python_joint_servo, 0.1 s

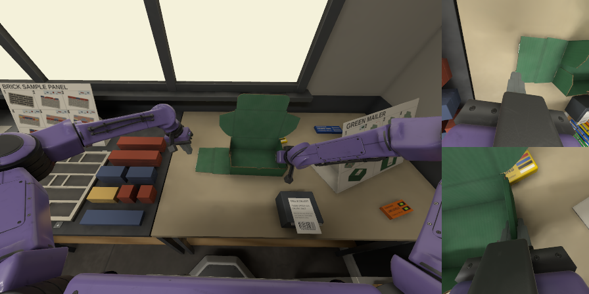R joints 130 29 15 112 -124 -28 114, 566 -258 834, 56 0 -83, -1 -100 -1, 13. L joints 102 42 67 91 -52 -73 60, 559 157 886, 7 -26 -96, -7 -96 25, 0. Torso joints 713. Base. Head 2 50. Camera 124 6 1425, 65 2 -76, 3 -100 0
right.servo_j([2.266, 0.514, 0.266, 1.949, -2.165, -0.482, 1.983])
right.gripper.move(0.013)
left.servo_j([1.781, 0.740, 1.175, 1.593, -0.910, -1.282, 1.046])
left.gripper.move(0.000)
torso.move(0.713)
base.move(0.000, 0.000, 0.000)
head.move(0.030, 0.868)

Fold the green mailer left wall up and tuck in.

right.servo_j([2.226, 0.579, 0.280, 1.929, -2.230, -0.447, 1.984])
right.gripper.move(0.000)
left.servo_j([1.600, 0.821, 1.275, 1.528, -0.893, -1.103, 0.800])
head.move(0.029, 0.867)
